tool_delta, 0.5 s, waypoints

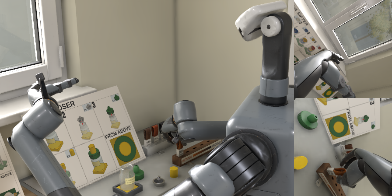R 95 746 1648, 38 81 44, -75 -1 66, 31, tips 17 23 124, 26 71 125, 6 70 124, -13 40 65. L -258 401 1282, 45 -12 89, 85 -25 -46, 96, tips 17 13 122, 29 -106 123, 6 -107 125, -18 -107 121. Camera 839, -1 33 94, 100 3 0

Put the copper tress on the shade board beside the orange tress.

R486501481500500500501t500500500i500500500m500500500r500500501 L500500500
